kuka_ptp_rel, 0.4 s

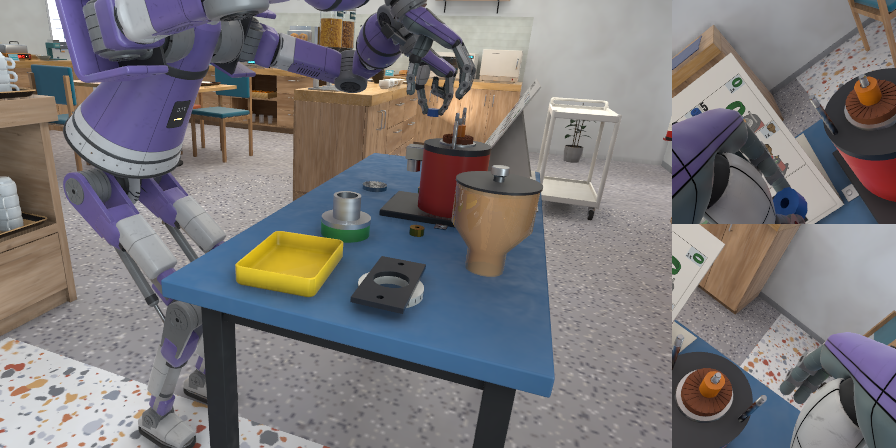R joints 136 16 -86 79 -111 80 -122, 635 19 998, -1 0 -100, 99 11 -1, 74, tips 15 2 125, 21 91 126, 4 91 125, -13 92 121. L joints 100 47 -46 108 51 -95 46, 588 215 942, 0 0 -100, -100 -6 0, 9, tips 15 -31 124, 15 -65 125, 7 -45 63, -10 -42 56. Torso joints 312. Base. Camera 844 -873 1057, -38 86 -34, 91 42 4

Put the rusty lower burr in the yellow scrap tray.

R: PTP_REL {A1 -2.87, A2 -14.60, A3 -2.20, A4 -19.60, A5 -2.48, A6 -4.18, A7 -1.34}
L: PTP_REL {A1 -14.46, A2 11.32, A3 1.31, A4 6.48, A5 -2.13, A6 12.71, A7 0.90}
L: GRIP(0.0)
